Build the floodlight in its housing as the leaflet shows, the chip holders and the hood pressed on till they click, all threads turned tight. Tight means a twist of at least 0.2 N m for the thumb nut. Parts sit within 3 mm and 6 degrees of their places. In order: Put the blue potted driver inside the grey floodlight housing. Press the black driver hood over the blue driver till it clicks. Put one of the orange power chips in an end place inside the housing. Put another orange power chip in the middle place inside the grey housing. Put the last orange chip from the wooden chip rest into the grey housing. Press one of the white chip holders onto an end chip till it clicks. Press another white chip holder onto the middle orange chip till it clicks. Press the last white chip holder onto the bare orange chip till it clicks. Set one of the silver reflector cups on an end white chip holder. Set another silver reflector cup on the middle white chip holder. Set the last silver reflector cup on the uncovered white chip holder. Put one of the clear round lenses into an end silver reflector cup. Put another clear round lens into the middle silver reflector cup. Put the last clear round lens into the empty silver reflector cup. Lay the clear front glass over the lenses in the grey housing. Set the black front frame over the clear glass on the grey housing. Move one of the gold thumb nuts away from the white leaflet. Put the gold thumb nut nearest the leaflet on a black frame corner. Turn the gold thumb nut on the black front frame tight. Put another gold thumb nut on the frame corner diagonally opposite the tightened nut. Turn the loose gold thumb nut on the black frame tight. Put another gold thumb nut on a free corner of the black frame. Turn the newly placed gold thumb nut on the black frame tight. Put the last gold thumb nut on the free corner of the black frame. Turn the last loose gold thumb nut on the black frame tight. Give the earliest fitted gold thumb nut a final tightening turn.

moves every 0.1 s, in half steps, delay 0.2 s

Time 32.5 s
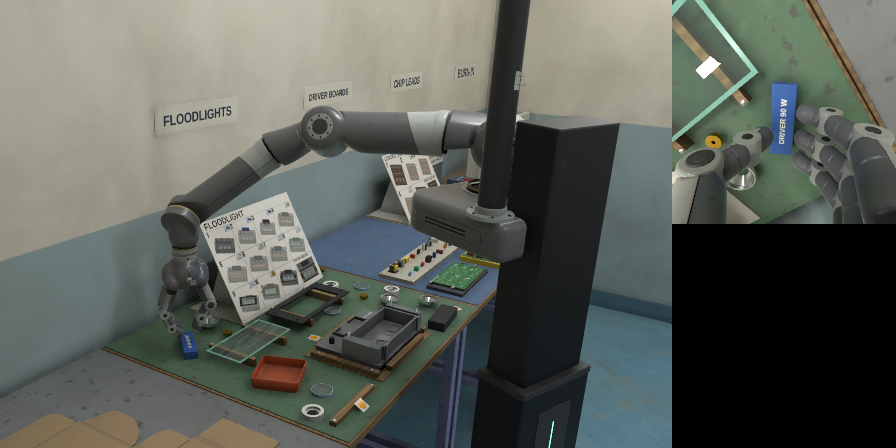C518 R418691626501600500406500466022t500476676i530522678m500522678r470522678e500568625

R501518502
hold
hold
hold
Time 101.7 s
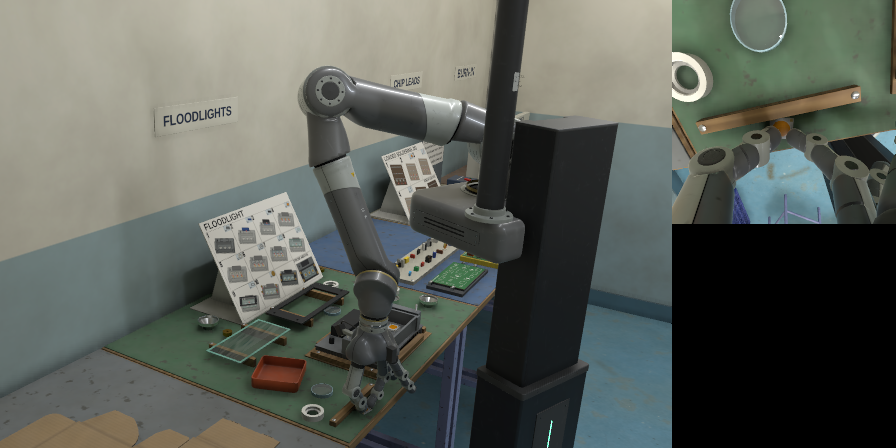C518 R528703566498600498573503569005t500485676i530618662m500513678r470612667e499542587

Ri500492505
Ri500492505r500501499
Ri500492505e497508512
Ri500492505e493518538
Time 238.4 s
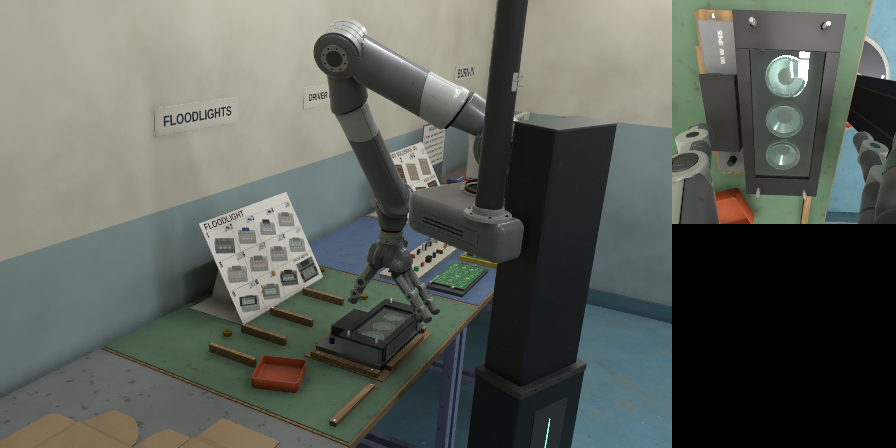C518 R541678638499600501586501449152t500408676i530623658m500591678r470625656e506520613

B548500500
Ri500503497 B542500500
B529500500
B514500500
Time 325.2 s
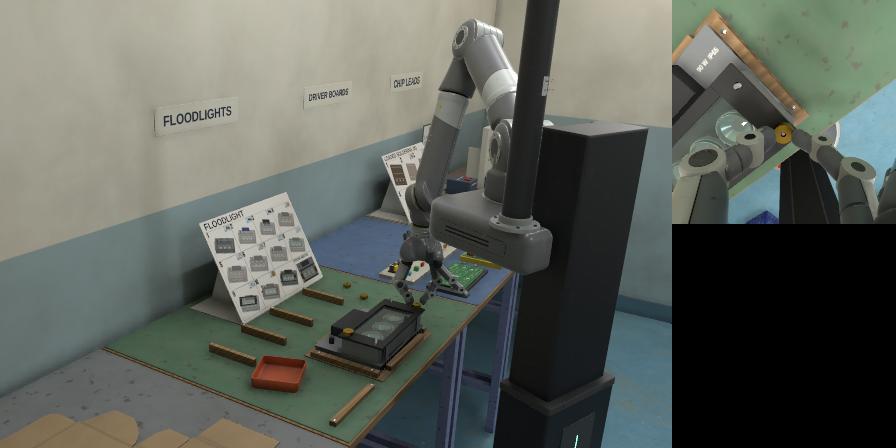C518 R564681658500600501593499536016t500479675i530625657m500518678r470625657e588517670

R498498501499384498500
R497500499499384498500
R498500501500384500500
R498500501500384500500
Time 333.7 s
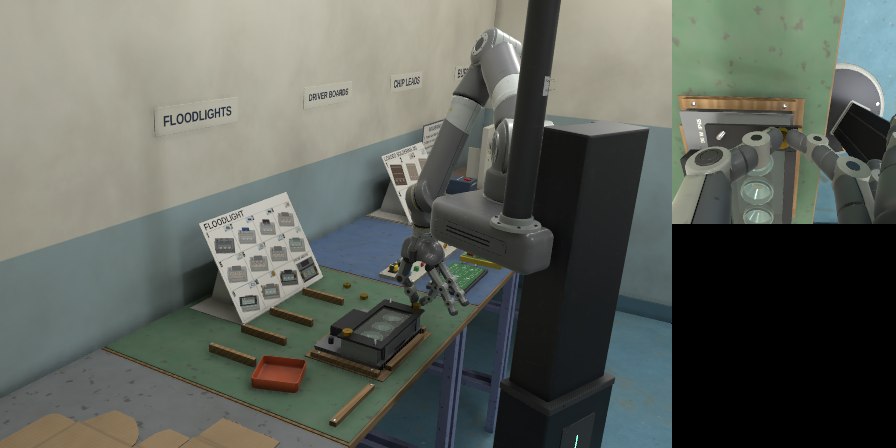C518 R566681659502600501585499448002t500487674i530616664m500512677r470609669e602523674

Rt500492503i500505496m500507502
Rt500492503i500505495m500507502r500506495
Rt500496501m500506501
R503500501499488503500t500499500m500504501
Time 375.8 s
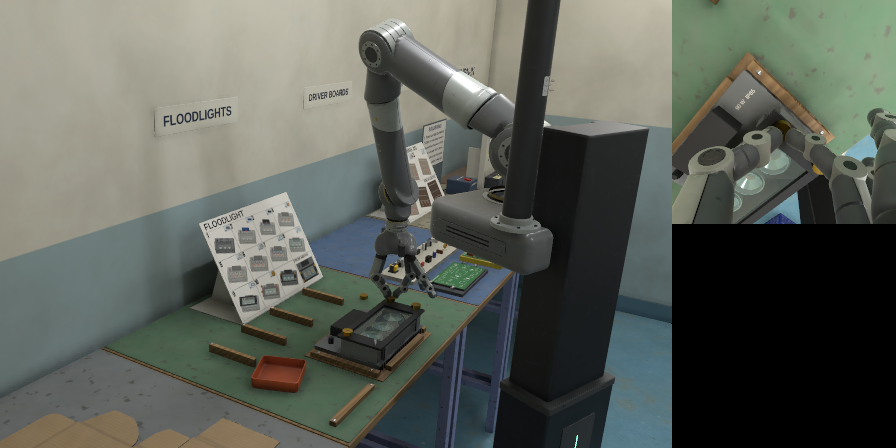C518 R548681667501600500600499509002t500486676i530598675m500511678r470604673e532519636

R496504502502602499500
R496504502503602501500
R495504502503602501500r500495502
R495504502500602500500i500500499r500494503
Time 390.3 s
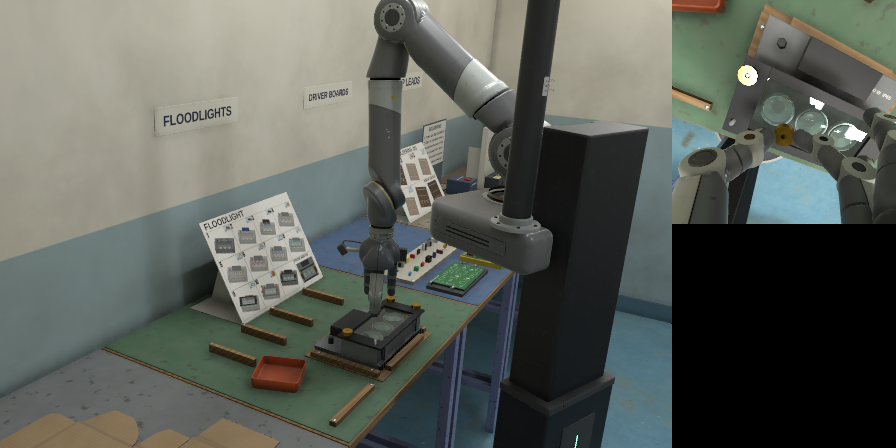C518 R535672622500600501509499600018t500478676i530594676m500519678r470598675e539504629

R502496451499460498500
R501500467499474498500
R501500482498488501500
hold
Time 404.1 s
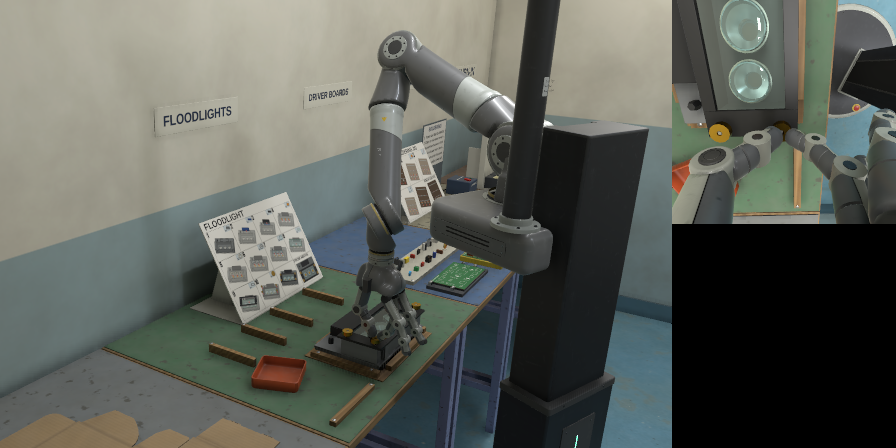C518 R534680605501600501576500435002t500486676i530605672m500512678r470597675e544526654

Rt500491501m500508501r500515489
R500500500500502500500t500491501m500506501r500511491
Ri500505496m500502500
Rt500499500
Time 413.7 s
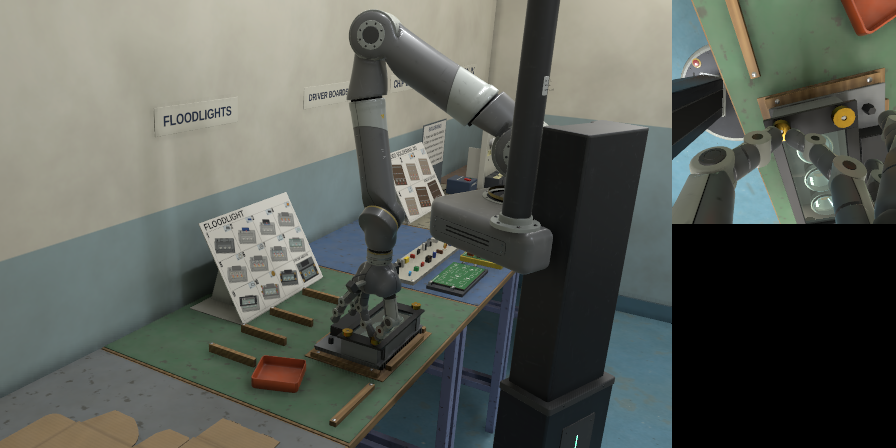C518 R533681606500600501441500581002t500486676i530606671m500511679r470606670e525513616

R501504497500622500500
R499504498500622500500r500494503
R499504498500622500500i500497501
R499504498501620502500e537528578
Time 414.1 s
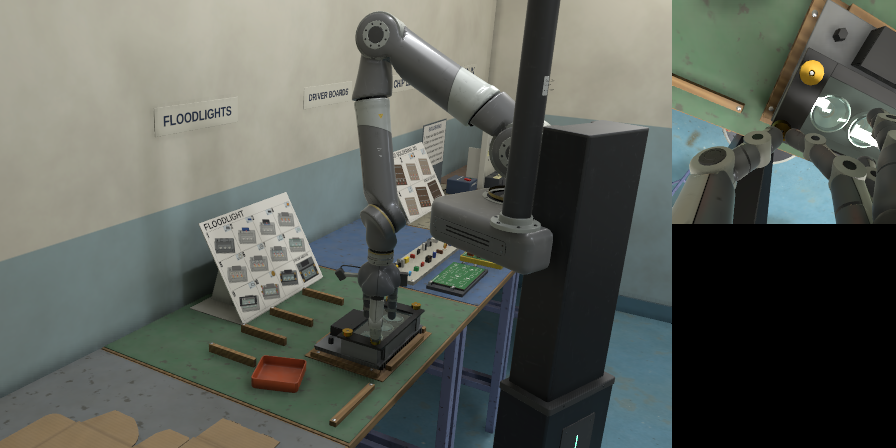C518 R534681606501600501526499597002t500486676i530597675m500511679r470599674e529515627

R499504498501620502500
R497504499500620500500
R497504499500618500500
R497504499501616502500e537536562
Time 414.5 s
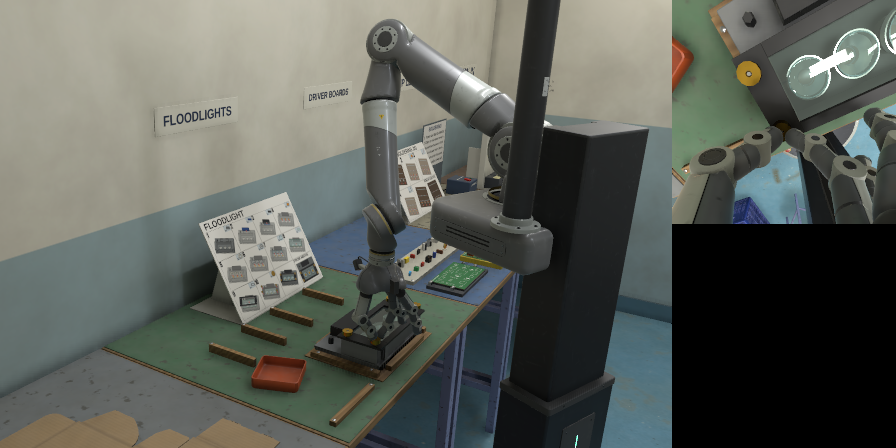C518 R534681606501600501591499541002t500486676i530595676m500511679r470595676e536519641

R497504499499612503500
R497504499499610503500t500516492i500502499m500473485r500501500
R496504500500608500500t500508496i500513493m500485492r500512494
R496504502500596500500t500497499i500523487m500500498r500522487e527530536
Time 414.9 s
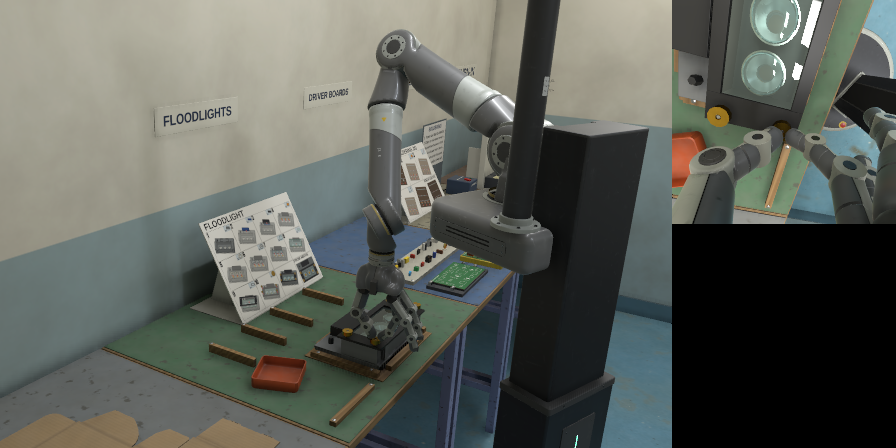C518 R534681605501600501591500459002t500486676i530595676m500511679r470595676e543526653

R498504501501558502500t500493500i500528482m500507500r500522486
Rt500492500i500519487m500508500r500516489
R500502500500506500500t500491501i500510492m500508501r500511491
Rt500493501
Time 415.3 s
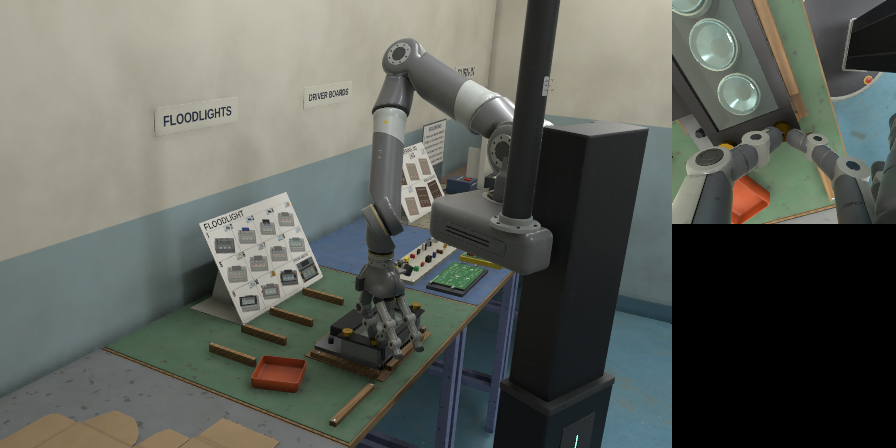C518 R534681605501600501557500418006t500484675i530619662m500514677r470616664e547531659

Rt500498501m500501500
R501498502498492501500t500501500m500499500
R501500502498454501500
R501500502500416500500r500501500e480480474
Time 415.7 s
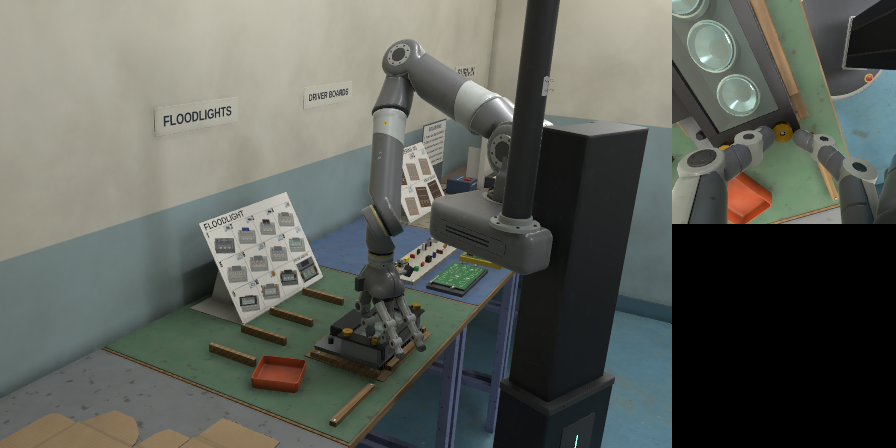C518 R534681605501600501557500417019t500477676i530625657m500520678r470624657e547531659

R500500500499398498500m500499500
R502500499499394498500
R501500502500394500500e474476461
R501498502500394500500
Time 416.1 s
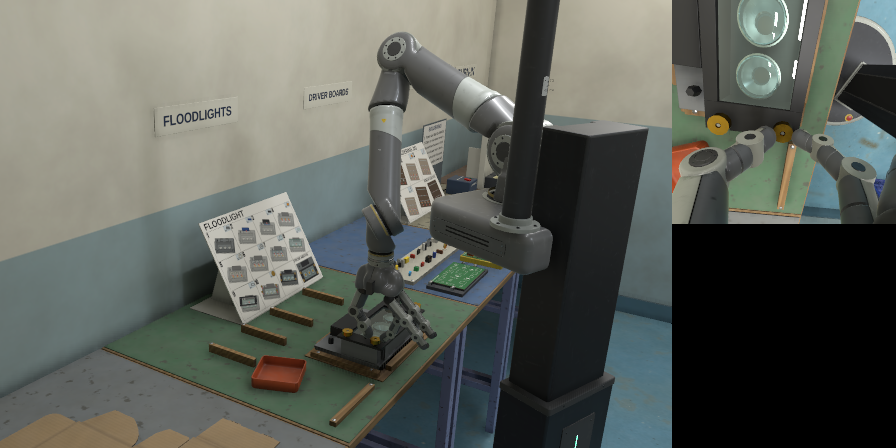C518 R534681605501600500594499467017t500479676i530625657m500519678r470625656e544527654

R501498502499392498500
R499500503499388498500
R498500501499386498500
R498500501500384500500
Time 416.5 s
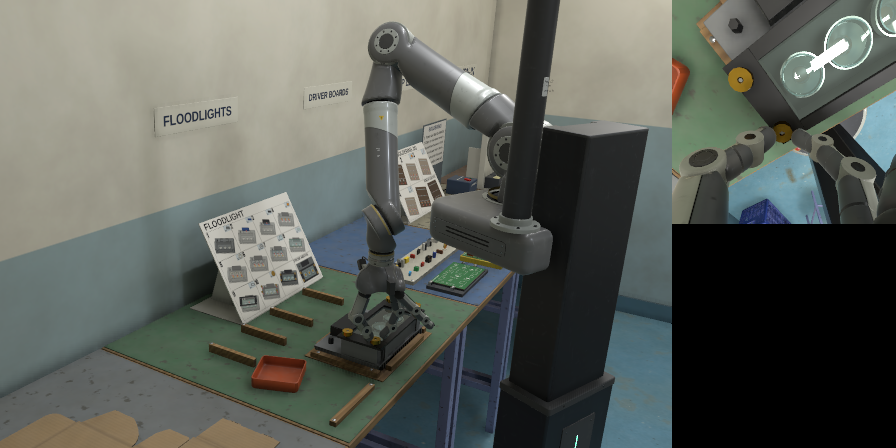C518 R534681606501600500588499548016t500479676i530625657m500519678r470625657e537521644

R498500501500384500500
R498500501499384498500
R498500501499384498500
R498500501499384498500
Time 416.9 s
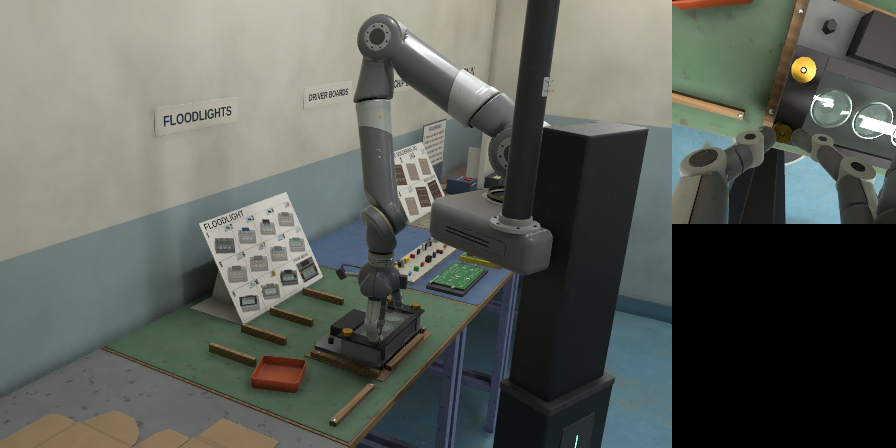C518 R534681606500600501518499598016t500479676i530625657m500519678r470625657e530517631

R497500499499384498500
R497500499500386500500
R499500498500386500500
R499500498499384498500
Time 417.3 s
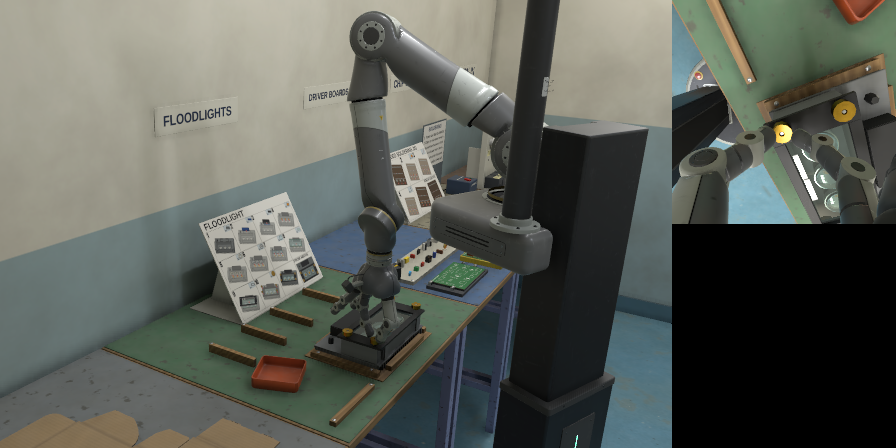C518 R533681606501600500434500575016t500479676i530625657m500519678r470625657e525514618

R499500498499384498500t500499500m500495500
R499500498500384500500
R501500497500384500500m500495500
R501500497500386500500m500495500
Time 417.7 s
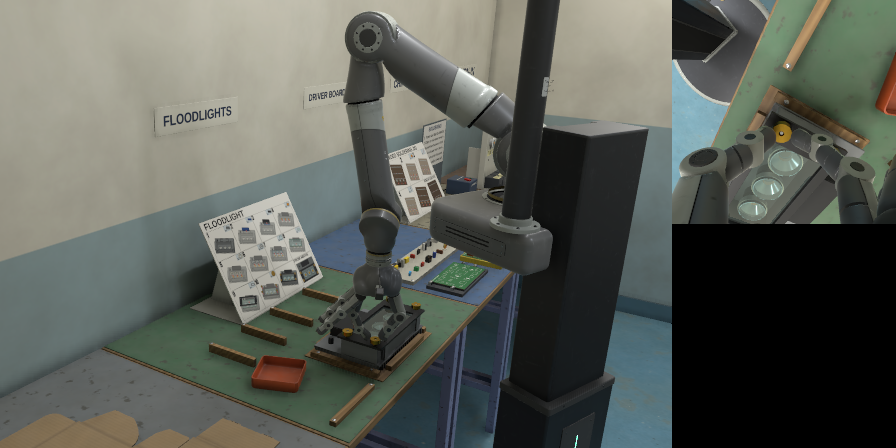C518 R533681606501600500400501495015t500479676i530625657m500517678r470625657e523514609

R501500497499408498500t500503499m500495498
R502500499499454498500t500505499i500498502m500493497r500497502
R503500501500490500500t500506499i500496503m500493497r500496503
Rt500505498i500495504m500493497r500495504
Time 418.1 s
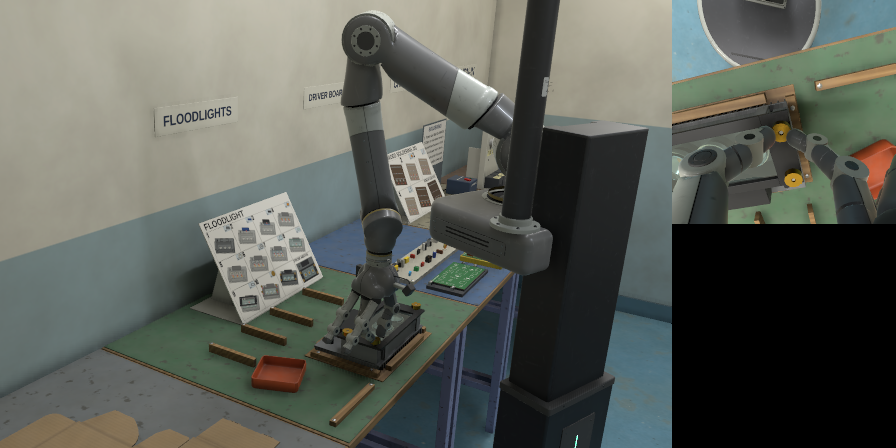C518 R533681605501600500431501428010t500479675i530625657m500512678r470625657e521514600

R501502502500524500500t500504498i500496504m500493497r500493505
R499502503502570499500t500504499i500493505m500491497r500494505
R500500504502608499500t500503499i500493506m500491496r500494505
R502500505500620500500t500503499m500490496r500495504
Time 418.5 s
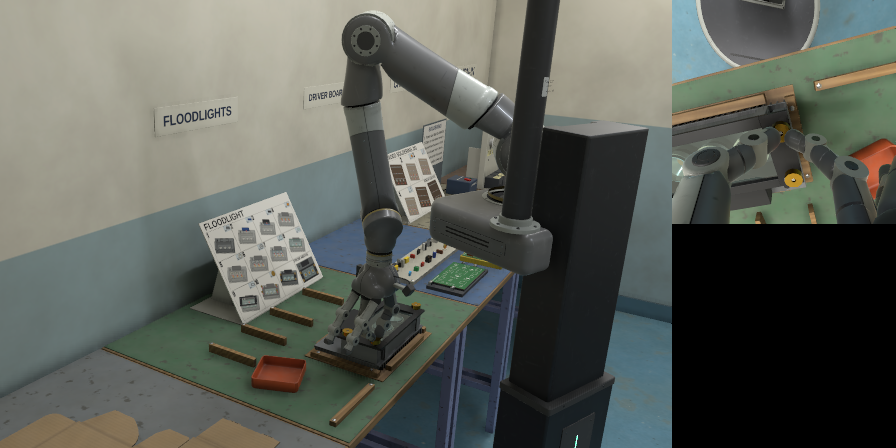C518 R533681605501600500422501437003t500484674i530620661m500511677r470618662e521514601

R503502503501620502500t500504498i500495504m500489495r500494504
R503500503500620500500t500505498i500500499m500488494r500495503
R503500503500620500500i500501499m500487494r500495503
R504500500500622500500t500506498i500499500m500486494r500496503
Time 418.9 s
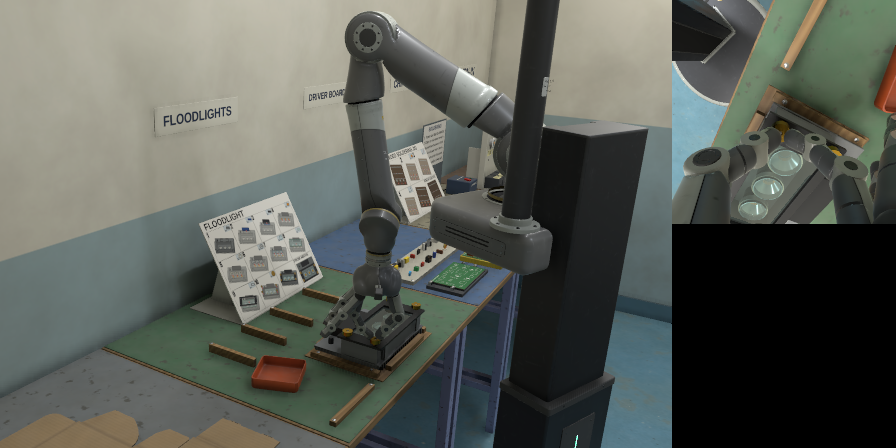C518 R533681606500600501402500519002t500485674i530613667m500510677r470612667e523514608

R504500500500620500500t500507497i500494504m500485493r500496503
R504500498500620500500t500508497m500483492r500496503
R503502497501620502500i500493504m500482491r500496502
R503502497501618502500t500509496i500495503m500481491
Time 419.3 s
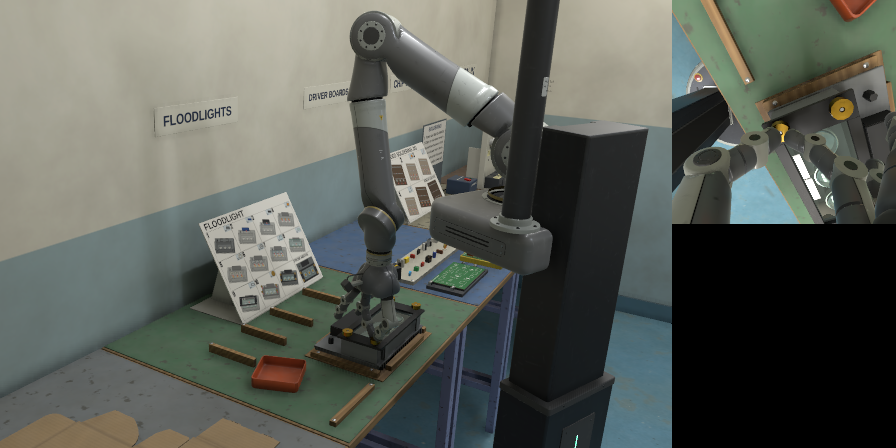C518 R533681607501600500455500589002t500485674i530610668m500510677r470607670e526514618

R501502497500618500500i500495503m500480490r500497501
R500502496500620500500t500510495i500495503m500479489r500496502e530520572
R500502496500620500500t500511495i500495502m500478488r500496502
R498502496499618503500i500496502m500477488r500496502
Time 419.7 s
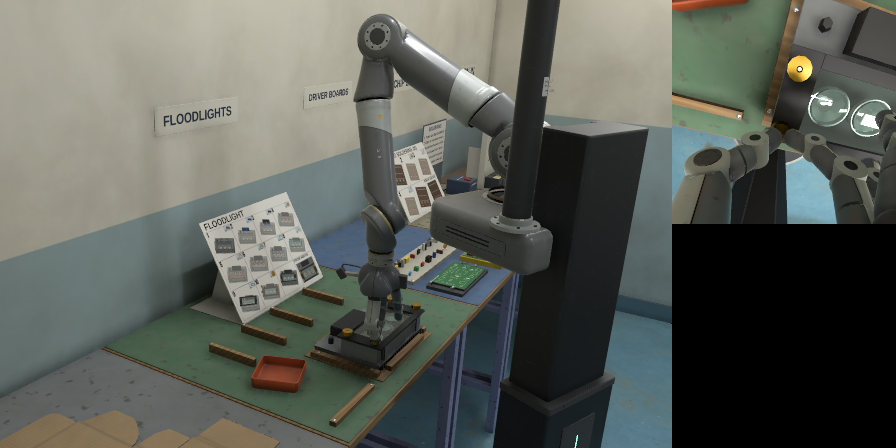C518 R534681607501600501541499591002t500485674i530604672m500510677r470603672e530516630

R498502496501616502500t500512494i500496502m500476487r500496502
R497502497500614500500t500513494i500496502m500475486r500496502
R495502498498610501500m500475487
R495502498499608503500i500497501r500497501
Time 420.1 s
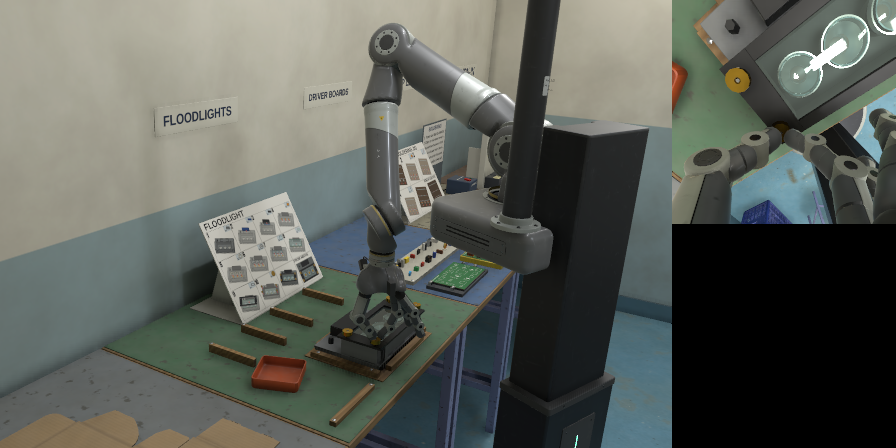C518 R535681606501600501597499526002t500485674i530599674m500510677r470598674e538522645

R495502498501608502500e532534547
R496502500501608502500t500508496i500507497m500483491r500507497
R494502501501604502500t500501500i500520489m500497498r500517491
R495502502501572502500t500495502m500507501r500525485
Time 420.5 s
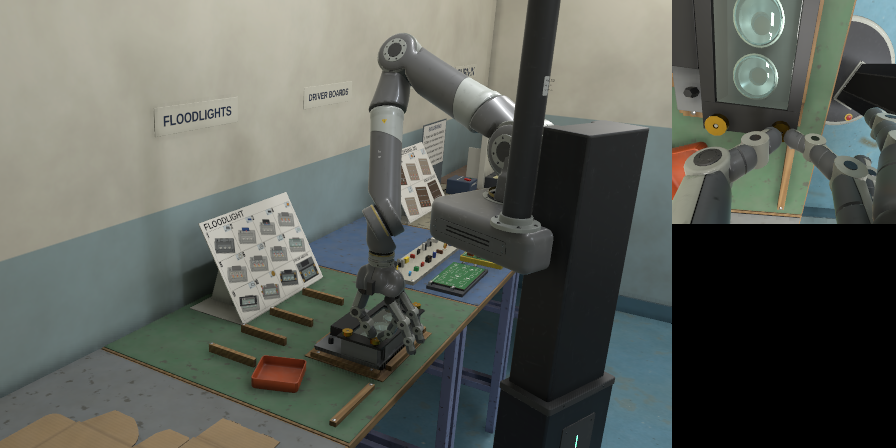C518 R535681605501600500585499448002t500485674i530595676m500510677r470595676e544528655

R497502503501532502500t500493502i500516489m500509501r500520486
Rt500492503i500512490m500509502r500514489e509506509
Rt500493502i500510491m500508501r500506494
R500500500500498500500t500495502m500502501r500505496
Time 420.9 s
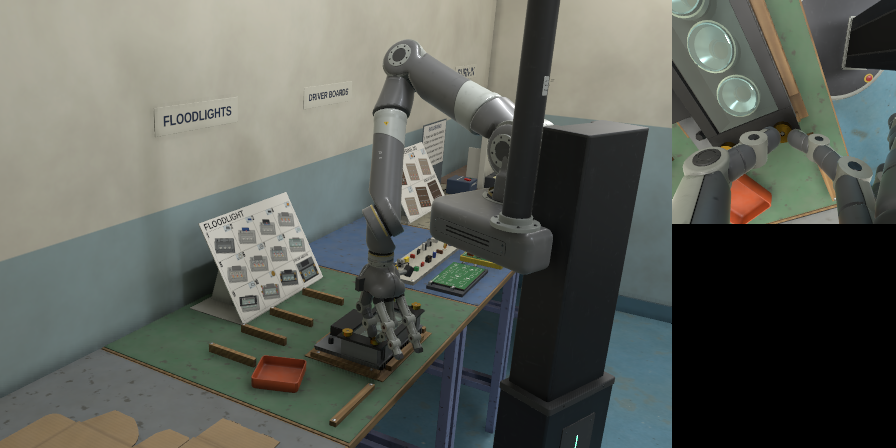C518 R534681605501600501556500417010t500482675i530616664m500516677r470620662e548531660

R500498500500468500500i500504497m500499500
R500500500500428500500t500501500e482482480
R500500500499406498500t500502499r500504496
R501500502499398498500e475474468
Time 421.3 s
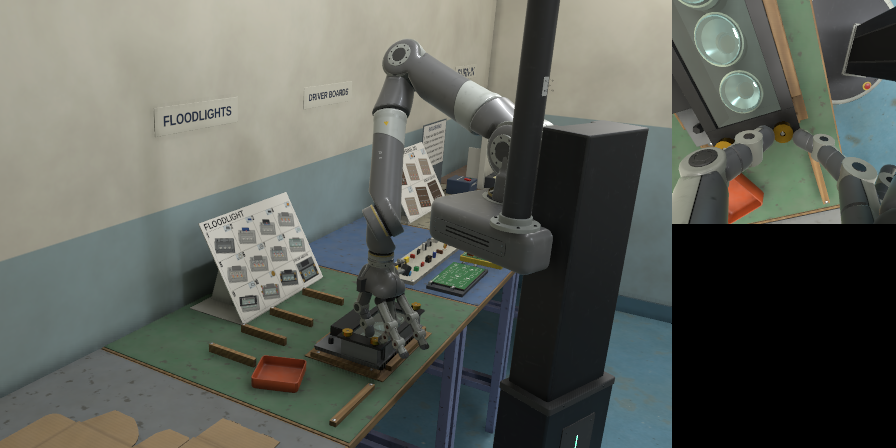C518 R534681605500600501569500428020t500477677i530625656m500520678r470621660e547531659

R501500502500394500500t500502499r500503497
R501500502498392501500r500505496
R501498502499392498500r500503497
R499498503499388498500r500503497
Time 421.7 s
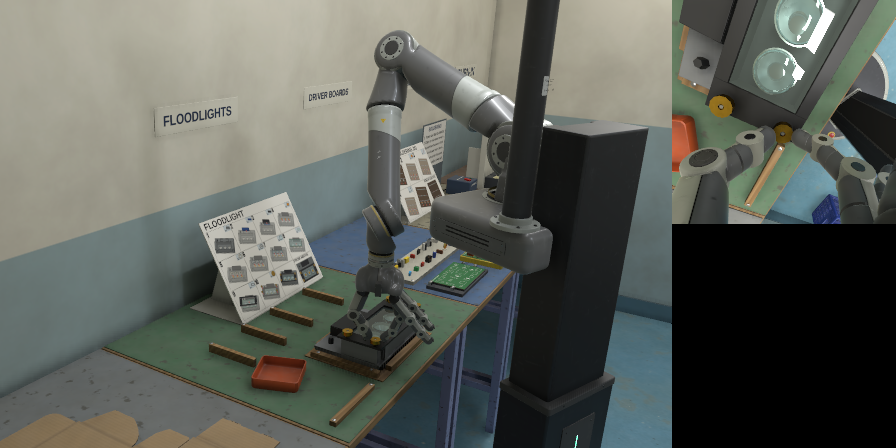C518 R534682606500600501600500499017t500479676i530625657m500519678r470621660e542526652

R498500501499386498500e468474444
R499500503500386500500
R499500503500384500500
R498500501499384498500
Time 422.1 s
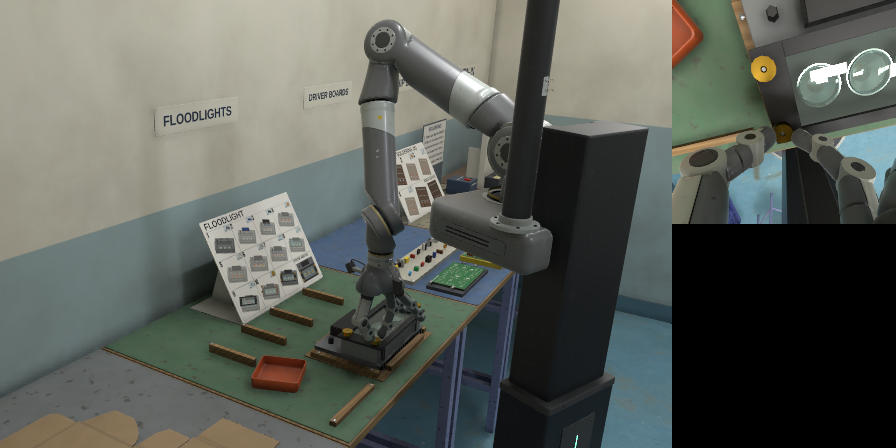C518 R534682606501600501566499575017t500479676i530625657m500519678r470625657e535520640

R497500499499386498500t500505500m500495500
R497502499499386498500t500501500
R498502501500386500500t500499500m500495500
R498502501500386500500t500505498i500499501m500492497r500499501
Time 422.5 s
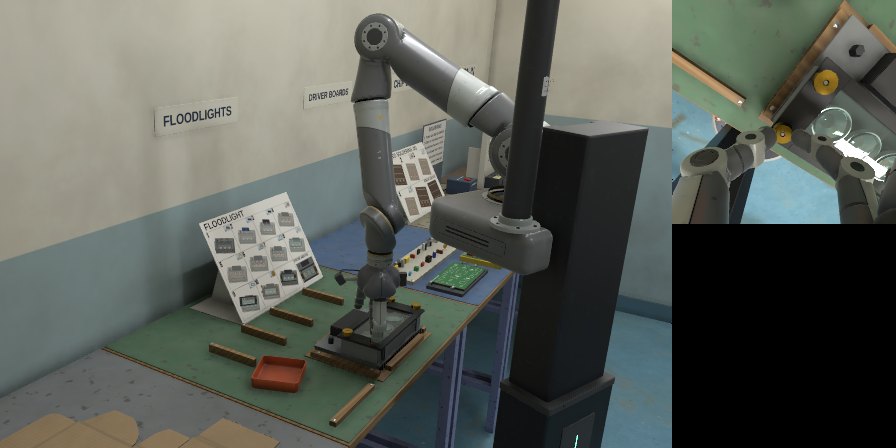C518 R533682606501600500484500599013t500480676i530625657m500517678r470625657e529516627

R500502500499396498500i500497503r500496503
R500502500500440500500t500506498r500495504
R502502499500482500500t500505499m500495498r500495504
Rt500505499i500498502m500494498r500496503
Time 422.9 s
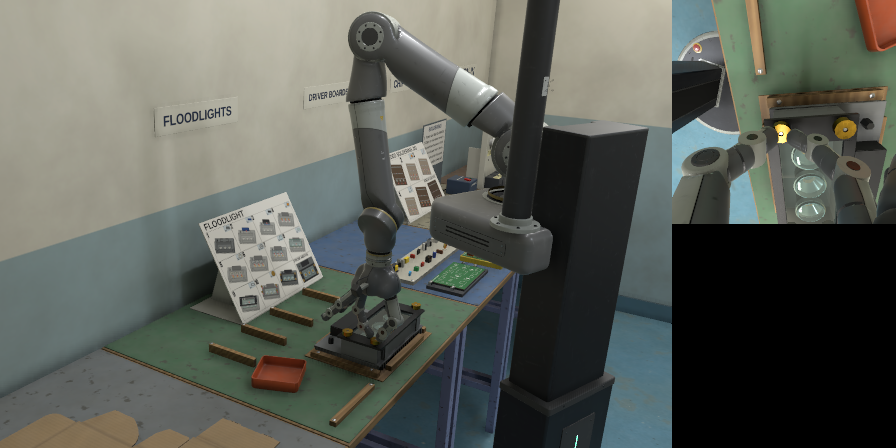C518 R533681606501600500418501557007t500482675i530624658m500512677r470623659e525514616

R500504500500512500500m500493497r500496503
R500504500502550499500t500504499i500498502m500492497r500497503
R503504501502588499500t500504499m500491497r500497503
R503504501501602502500t500505498i500498502m500490496
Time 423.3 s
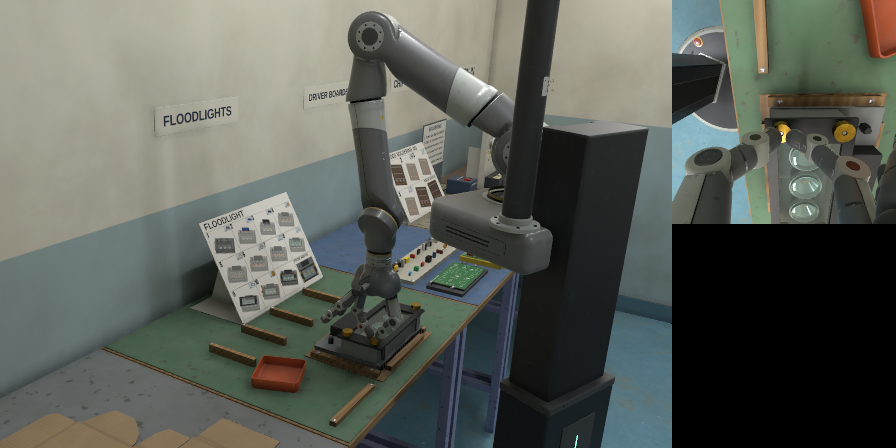C518 R533681606501600500420501560003t500485674i530621660m500512677r470618662e524514616

R502504499501604502500t500505498m500489496r500497502
R502504499500606500500t500506498m500488495
R502504499500606500500i500499500m500487494r500498501
R501504497501606502500t500507497i500499501m500486494r500498501
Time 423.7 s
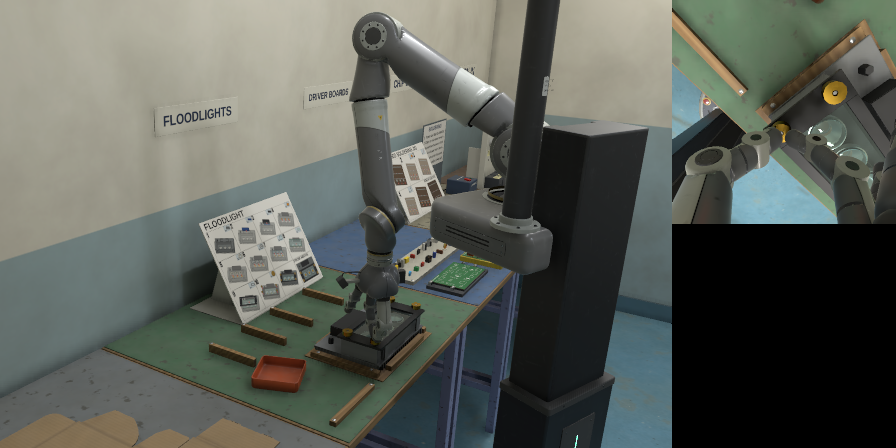C518 R534681606501600501481500598002t500486674i530619662m500511677r470615665e527515623

R501504497501606502500t500508497i500498501m500485493
R501504497500606500500t500509496i500495503m500483492r500498501
R503506497500606500500i500497502m500482491
R503506497500606500500t500510496i500495503m500480491r500499501
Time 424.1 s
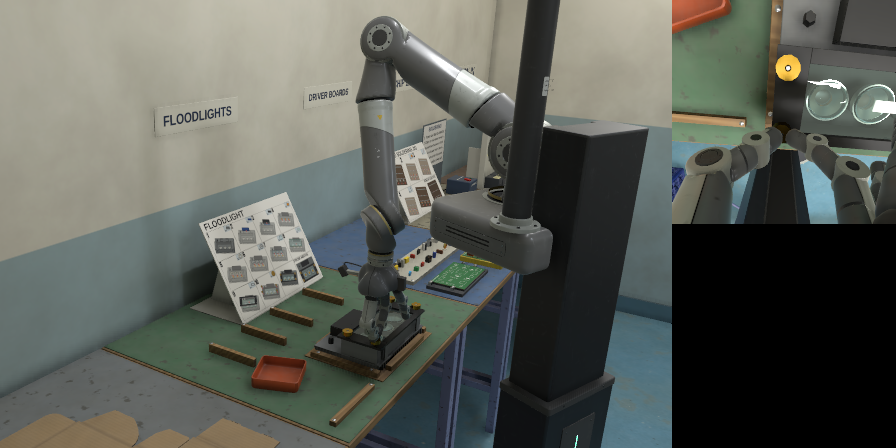C518 R534681606501600501555499584003t500486674i530617663m500512677r470612666e532518635

R500506496500596500500t500511495i500496503m500480490r500499501e531534560
R499504498500560500500t500511495m500479490r500498501
hold
Rt500513494i500498501m500477488r500498501
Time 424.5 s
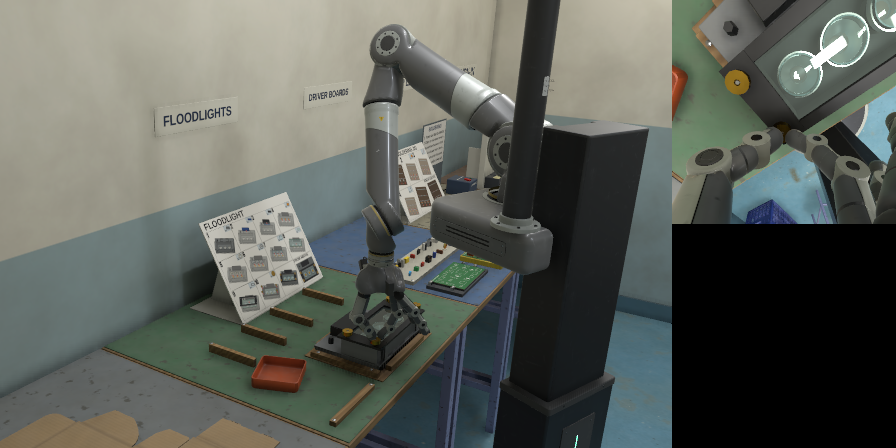C518 R534681606501600501596499529002t500487674i530611667m500512677r470611667e538523647

hold
R499504498500516500500t500514494i500498501m500475487r500498501
R499504498501554502500t500515493i500498501m500474486r500498502
R498504496501588502500
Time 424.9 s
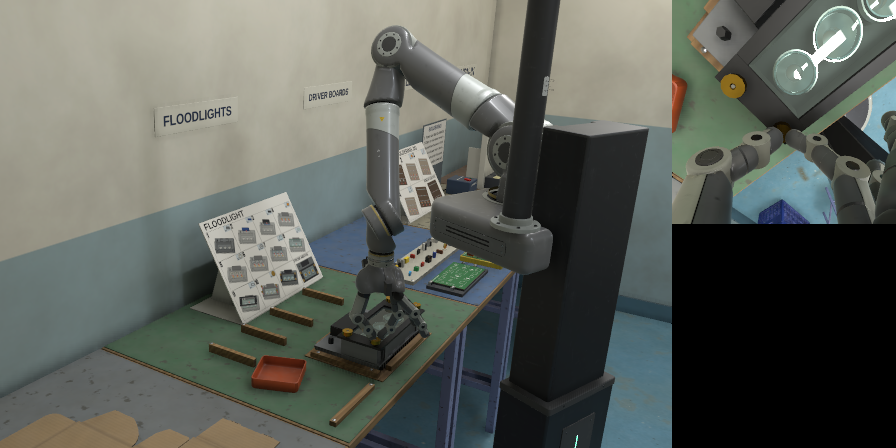C518 R534681606501600501597499525002t500487674i530609669m500512677r470609668e539523648

R497504499500568500500t500516492i500498502m500472485r500498502
R498504501500530500500t500517492i500498501m500471484
Rt500518491i500498502m500469483r500498501
hold
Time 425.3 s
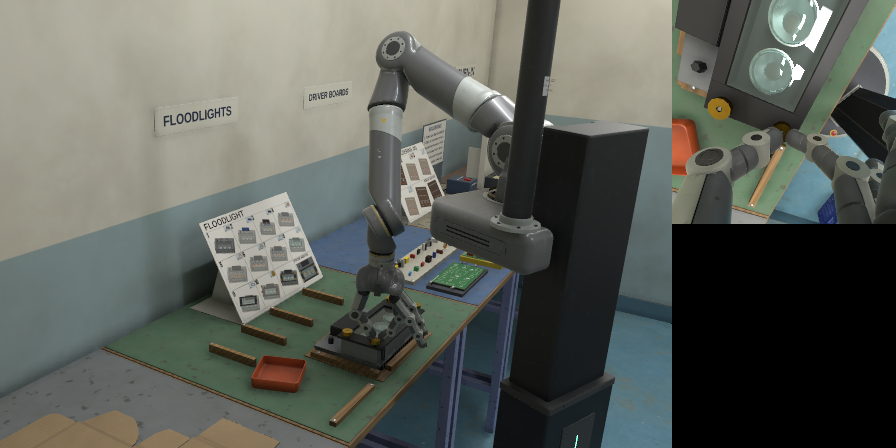C518 R534681606501600501598499482003t500486674i530607670m500512677r470607670e543526653

R498504501498508501500t500519490i500498501m500467481r500498501
R497506499500536500500
R497506499500566500500t500521490i500499500m500465480r500498501
R497504499500554500500t500521489i500498501m500465479r500498501
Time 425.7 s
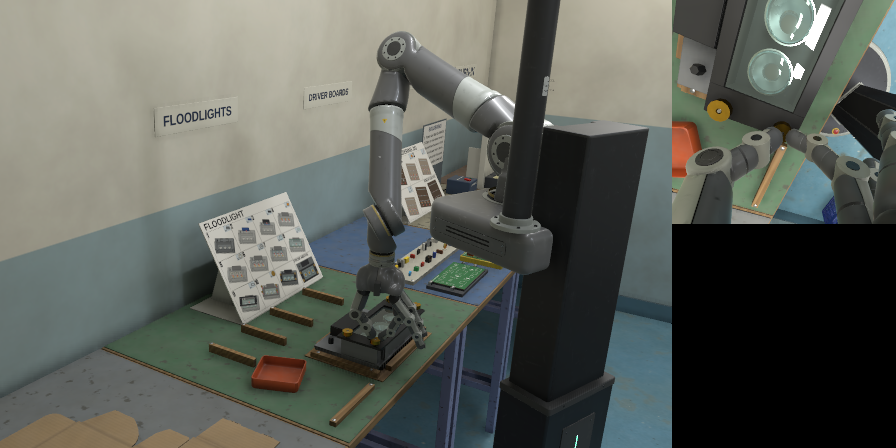C518 R534681606500600500598500478003t500486674i530605672m500512677r470605671e543527654

R497506499500526500500t500522488m500464478r500498501
Rt500523488m500463477r500498501
hold
R497506499500510500500t500524487i500498501m500461476r500497501
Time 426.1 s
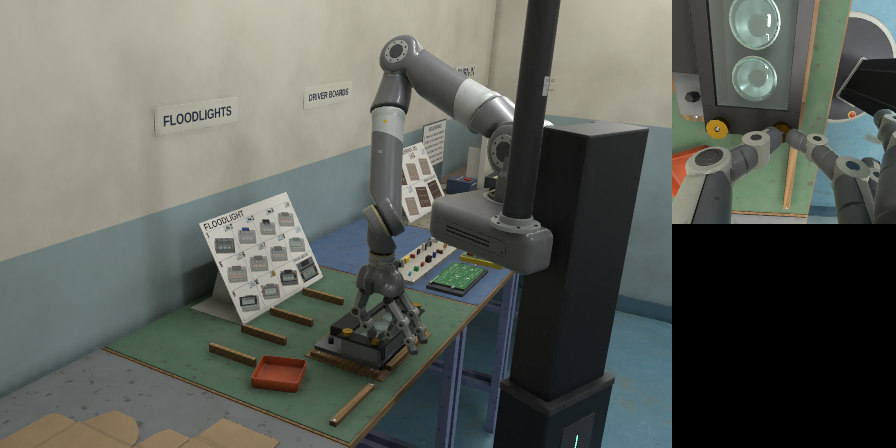C518 R534681605501600501588500452003t500486674i530603672m500512677r470603672e545529656

R497506499500544500500t500525487i500497501m500460475e514520522
R496506500500582500500t500526486m500459474r500498501
R496506502500576500500
R499504503500540500500t500526485i500498501m500459472r500498501
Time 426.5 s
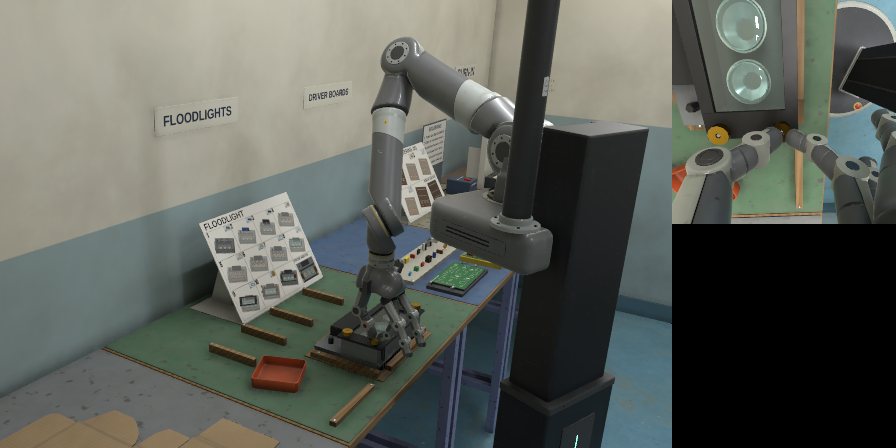C518 R534681605501600501576500435002t500486674i530600673m500512677r470600673e546530658

Rm500458472
Rt500527484m500457470r500497501
Rt500528484i500498501m500456470r500498501
Rt500524487i500502499m500461475r500502499
Rt500511495i500513493m500479489r500512494
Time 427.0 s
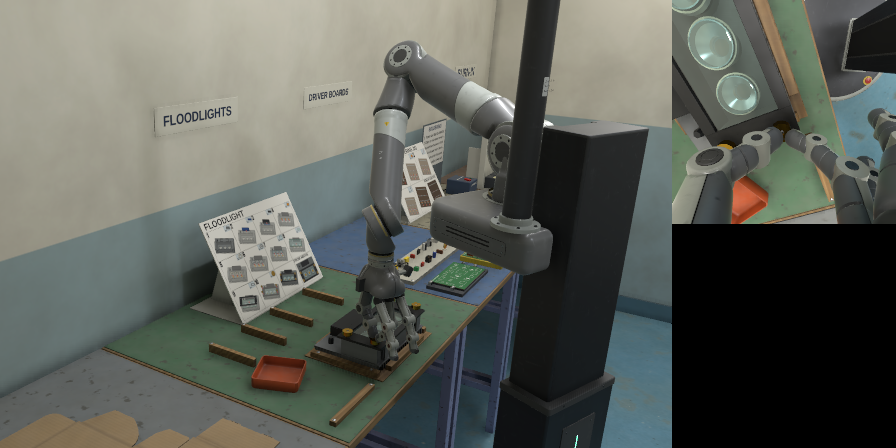C518 R534681605501600500559500419002t500487674i530598675m500511677r470597675e548532661

Rt500497500i500520488m500500499r500522487
Rt500493502m500507502r500518488
Rt500491502i500515489m500509502r500516489
Rt500490503i500511492m500509502r500510492
Rt500490503
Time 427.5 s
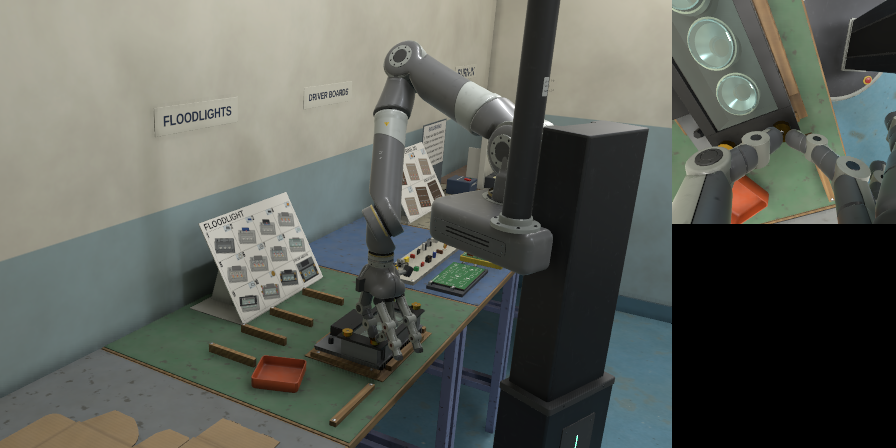C518 R534682605501600500558500419003t500486674i530614665m500512676r470615665e548532661

Rt500490503m500501500
R500494500t500493502m500499500
R502480499t500497501
R500478500500492500500t500502500e509478496
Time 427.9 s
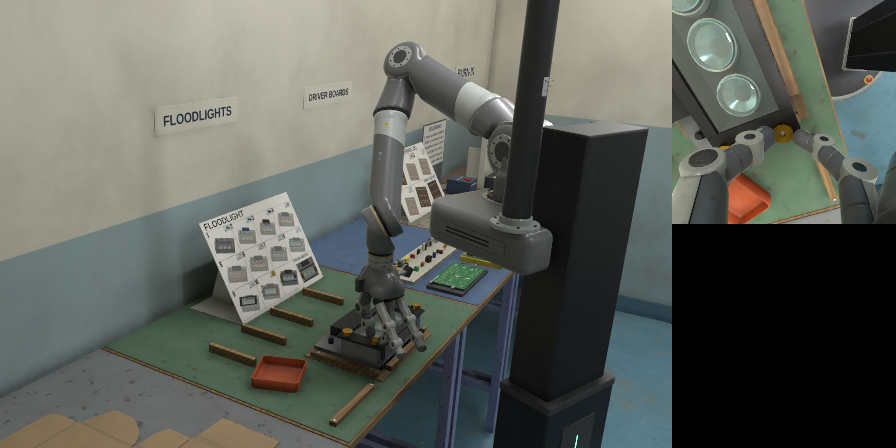C518 R534682605501600501557500418020t500477676i530624657m500520678r470625657e548533661

R496486502500480500500t500504499
R493494503500466500500
R491494504500450500500
R489494505500436500500e488478479
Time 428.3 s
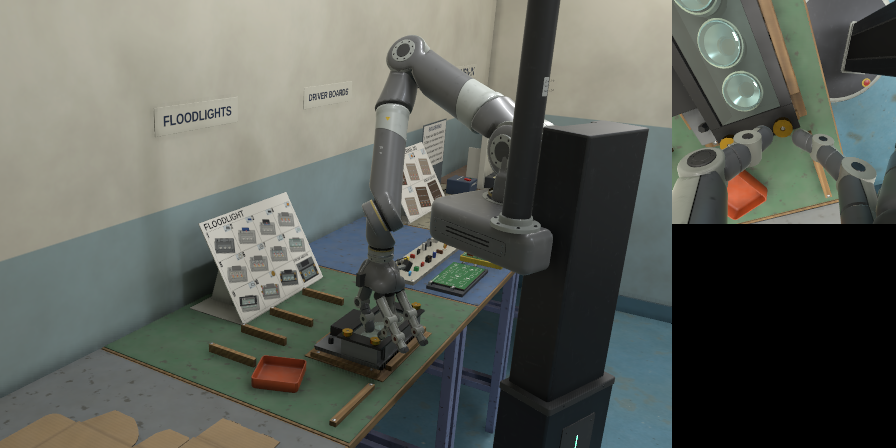C518 R534678605501600500563500422020t500476677i530624658m500519678r470625657e550528660

R487494506499426498500e488478479
R485496507499422498500e485478476
R484498507498420501500
R484498509498420501500
